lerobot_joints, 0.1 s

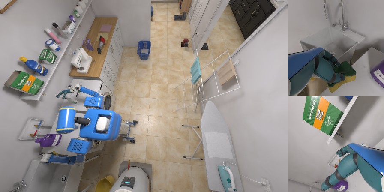R joints 14 31 25 117 86 -62 73, 553 -264 1301, 23 96 15, 96 -20 -21, 96, tips 15 -12 123, 21 106 124, 4 106 125. L joints 15 36 10 108 18 -100 88, 570 426 1045, 37 -32 -87, -22 -94 25, 30, tips 16 -19 126, 22 -63 126, 4 -65 127. Torso joints 729. Base. Camera -593 60 2363, 9 -38 -92, -99 -11 -5
{"right_j1.pos": 13.6, "right_j2.pos": 31.1, "right_j3.pos": 25.1, "right_j4.pos": 116.6, "right_j5.pos": 85.8, "right_j6.pos": -61.5, "right_j7.pos": 73.3, "right_grip.pos": 100, "right_thumb_x.pos": 15.0, "right_thumb_y.pos": -12.0, "right_thumb_z.pos": 123.1, "right_index_x.pos": 21.2, "right_index_y.pos": 105.6, "right_index_z.pos": 124.3, "right_middle_x.pos": 4.0, "right_middle_y.pos": 106.3, "right_middle_z.pos": 125.3, "left_j1.pos": 15.3, "left_j2.pos": 36.0, "left_j3.pos": 10.1, "left_j4.pos": 108.1, "left_j5.pos": 17.9, "left_j6.pos": -99.9, "left_j7.pos": 87.8, "left_grip.pos": 31, "left_thumb_x.pos": 15.7, "left_thumb_y.pos": -19.4, "left_thumb_z.pos": 125.6, "left_index_x.pos": 21.6, "left_index_y.pos": -62.7, "left_index_z.pos": 125.9, "left_middle_x.pos": 3.9, "left_middle_y.pos": -65.5, "left_middle_z.pos": 126.7, "t1.pos": 729.5, "forward.pos": 0.0, "left.pos": 0.0, "turn_left.pos": 0.0}

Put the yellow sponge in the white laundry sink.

{"right_j1.pos": 13.6, "right_j2.pos": 31.2, "right_j3.pos": 25.2, "right_j4.pos": 116.5, "right_j5.pos": 86.0, "right_j6.pos": -61.6, "right_j7.pos": 73.1, "right_grip.pos": 100, "right_thumb_x.pos": 15.0, "right_thumb_y.pos": -12.0, "right_thumb_z.pos": 123.1, "right_index_x.pos": 21.2, "right_index_y.pos": 105.6, "right_index_z.pos": 124.3, "right_middle_x.pos": 4.0, "right_middle_y.pos": 106.3, "right_middle_z.pos": 125.3, "left_j1.pos": 15.4, "left_j2.pos": 36.0, "left_j3.pos": 10.0, "left_j4.pos": 108.2, "left_j5.pos": 17.8, "left_j6.pos": -100.0, "left_j7.pos": 87.9, "left_grip.pos": 16, "left_thumb_x.pos": 15.6, "left_thumb_y.pos": -27.9, "left_thumb_z.pos": 124.2, "left_index_x.pos": 21.4, "left_index_y.pos": -59.9, "left_index_z.pos": 125.2, "left_middle_x.pos": 4.0, "left_middle_y.pos": -61.2, "left_middle_z.pos": 125.3, "t1.pos": 729.5, "forward.pos": 4.3, "left.pos": 55.3, "turn_left.pos": -0.1}
